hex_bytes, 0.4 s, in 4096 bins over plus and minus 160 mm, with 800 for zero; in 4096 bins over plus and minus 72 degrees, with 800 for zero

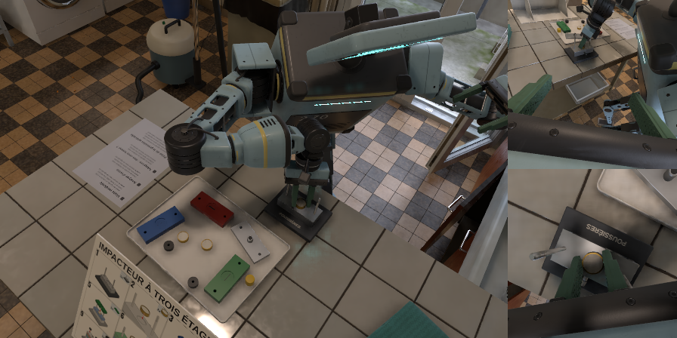R 188 886 595, -1 95 -33, -100 0 2, 29. L 608 664 744, -87 45 -19, -20 3 98, 110. Base. Camera 950, 5 78 62, 100 -6 0

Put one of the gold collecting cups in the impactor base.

7F380A80A800800800A36800800800800800800000800800800
